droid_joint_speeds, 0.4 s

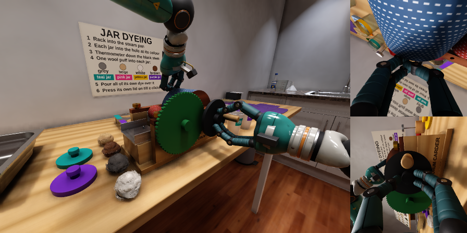R joints 20 44 -25 113 -140 9 5, 527 -129 971, 78 63 -1, 0 0 -100, 25, tips 0 -24 146, 12 19 147, -12 18 147. L joints 110 27 -95 66 -111 65 -151, 680 15 1042, 66 9 -75, -57 70 -42, 0, tips 0 -3 137, 12 -3 147, -12 9 143. Torso joints 482. Base. Head 0 17. Camera 201 0 1083, 96 0 -30, 0 -100 0

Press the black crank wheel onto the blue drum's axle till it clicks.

[0.00, 0.00, 0.00, 0.00, 0.00, 0.00, 0.00, 0.96, 0.000, 0.058, -0.025, 0.000, -0.046, -0.021, 0.000, -0.040, -0.020, 0.00, 0.00, 0.00, 0.00, 0.00, 0.00, 0.00, 1.00, 0.000, 0.000, 0.000, 0.000, 0.000, 0.000, 0.000, 0.000, 0.000, 0.000, 0.000, 0.000, 0.000, 0.00, 0.00]
